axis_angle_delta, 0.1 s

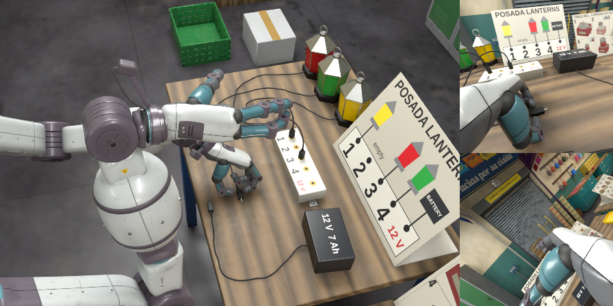R 698 -72 553, 81 55 -20, 56 -83 1, 119, tips 21 -14 152, 30 130 154, 6 130 154. L 757 94 0, -3 -42 -91, -100 8 -1, 12, tips 24 -35 133, 26 -81 135, 9 -54 93. Base. Camera 438 -676 1164, 23 60 -76, 94 -34 1

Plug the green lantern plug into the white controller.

right position: 0.0 0.0 0.0; thumb: 0.0 0.0 0.0; index: 0.0 0.0 0.0; middle: 0.0 0.0 0.0
left position: 0.1 0.0 -0.2; rotation: 0.61 -0.60 0.52 0.1; gripper: 1.1; thumb: 0.0 -0.1 0.1; index: 0.0 0.2 0.0; middle: 0.0 0.0 -0.1
base: 0.0 0.0 0.0
